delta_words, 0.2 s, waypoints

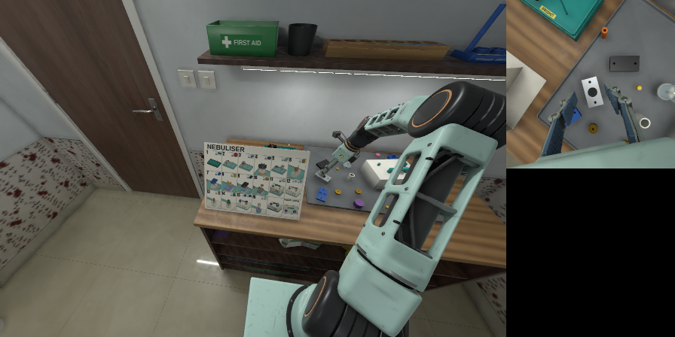R 361 599 572, -19 96 20, 73 0 68, 64. Base. Camera 682, 0 72 69, 100 0 0

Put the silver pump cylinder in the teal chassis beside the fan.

R right 2 down 11 tipaway 0 B500500500
